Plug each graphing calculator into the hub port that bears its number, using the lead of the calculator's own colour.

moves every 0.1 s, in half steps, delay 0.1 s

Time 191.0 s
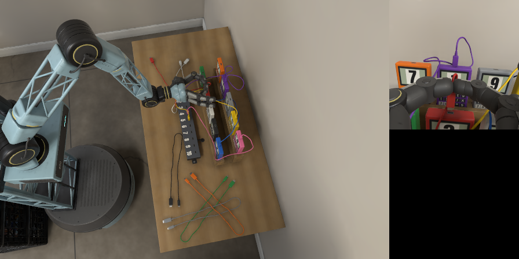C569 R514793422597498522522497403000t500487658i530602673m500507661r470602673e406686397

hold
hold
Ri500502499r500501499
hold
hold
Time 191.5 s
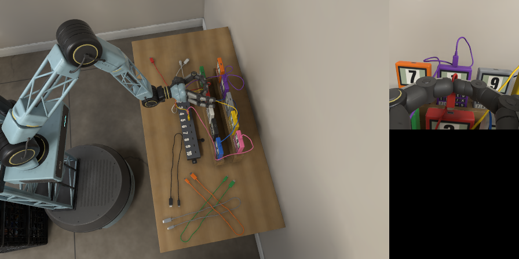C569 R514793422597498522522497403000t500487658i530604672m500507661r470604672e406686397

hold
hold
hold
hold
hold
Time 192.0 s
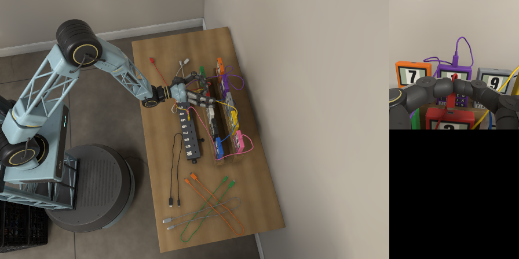C569 R514793422597498522522497403000t500487658i530605671m500507661r470604671e406686397

hold
hold
hold
hold
hold
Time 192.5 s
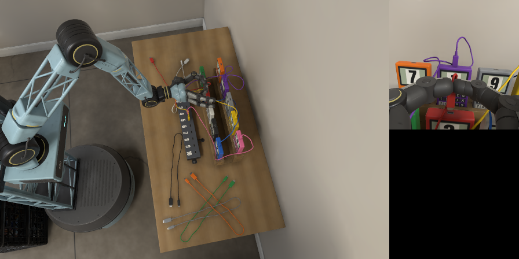C569 R514793422597498522522497403000t500487658i530605671m500507661r470604671e406686397

hold
R501504499501502493500
R504508499504502487500
R506510500504502484500
R504508499504502484500
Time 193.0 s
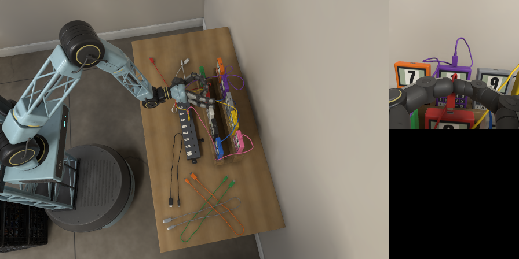C569 R514794421597493522521497402000t500487658i530605671m500507661r470604671e408690399

hold
hold
hold
hold
R501502499
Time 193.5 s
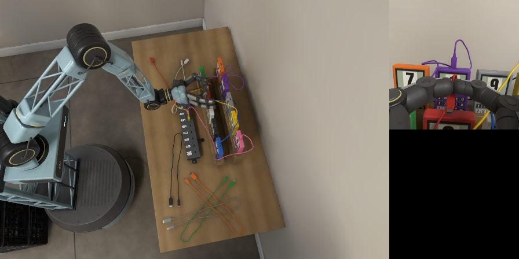C569 R515794421597486521520497402000t500487658i530605671m500506661r470604671e410695401

R501502499499500499500
R503502500
R503502500
R504502499
R506504500
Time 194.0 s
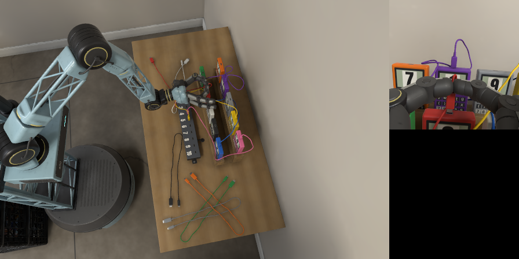C569 R515795421597486521520497402000t500487658i530605671m500506661r470604671e411696401

R507508501
R507508501
R504506501
R500506500
Rt500504498i500499501m500494497r500499501
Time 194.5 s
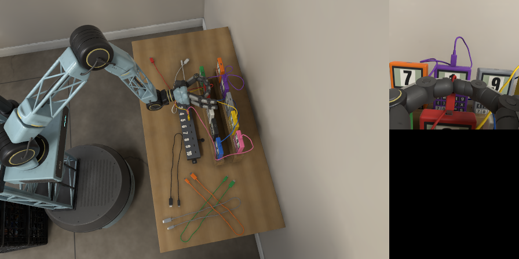C569 R517796422597486521520497402000t500487658i530605671m500506661r470604671e412697401

Ri500496502m500493496r500497502
R500502500t500505497i500494503r500494503
Ri500494503m500492495r500493504
Rt500506496i500495503m500490494r500494503
R500496500i500496502r500496502e494498506
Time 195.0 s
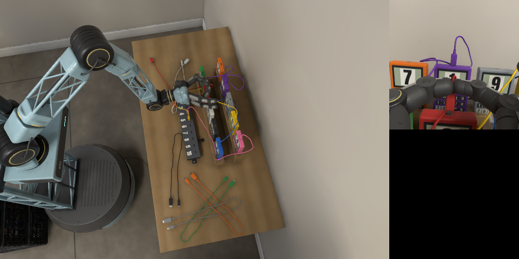C569 R517797422597486521520497402000t500487658i530600674m500506661r470600674e412698401

R499492501i500497501r500497501
R500494508t500505497m500493495
R501498516t500504498i500501499m500494497r500501500
R503500523t500503498i500505498m500495497r500505498
R501500527i500507497r500507497
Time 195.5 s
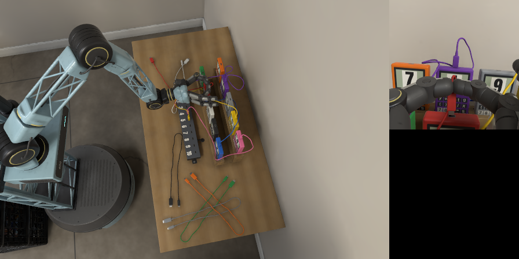C569 R517796423597486521520497402000t500487658i530595676m500506661r470596676e411697402

R499500518i500506497r500506497
R496500507i500504498
R493498490500498500500
R493496476i500502499r500502499
R499494470
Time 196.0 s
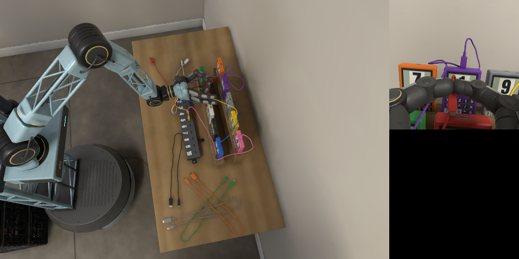C569 R516796427597486521521497402000t500487658i530603672m500506661r470603672e410697403

R503492475
R503494486
hold
hold
hold
